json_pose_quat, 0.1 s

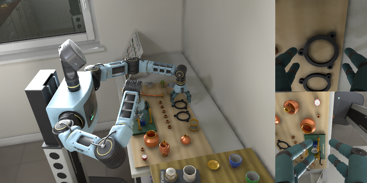R 348 -35 267, -6 29 -95, -98 -22 -1, 31, tips 19 -24 131, 19 23 131, -19 23 131, -19 -22 131. L 578 375 49, 0 0 -100, 97 23 0, 94, tips 19 55 131, 19 -55 131, -19 -55 131, -19 55 131. Base. Camera 521 -1026 1110, -13 81 -57, 99 10 -8
{"right": {"position": [0.348, -0.035, 0.267], "rotation": [0.096, -0.772, 0.618, 0.116], "gripper": 0.031, "thumb": [0.019, -0.024, 0.131], "index": [0.019, 0.023, 0.131], "middle": [-0.019, 0.023, 0.131], "ring": [-0.019, -0.022, 0.131]}, "left": {"position": [0.578, 0.375, 0.049], "rotation": [0.002, 0.621, 0.784, -0.001], "gripper": 0.094, "thumb": [0.019, 0.055, 0.131], "index": [0.019, -0.055, 0.131], "middle": [-0.019, -0.055, 0.131], "ring": [-0.019, 0.055, 0.131]}, "base": [0.000, 0.000, 0.000]}

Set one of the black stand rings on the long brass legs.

{"right": {"position": [0.349, -0.060, 0.261], "rotation": [0.116, -0.730, 0.662, 0.126], "index": [0.019, 0.024, 0.131], "ring": [-0.019, -0.021, 0.131]}, "left": {"position": [0.578, 0.375, 0.048], "middle": [-0.019, -0.055, 0.132], "ring": [-0.019, 0.055, 0.132]}}
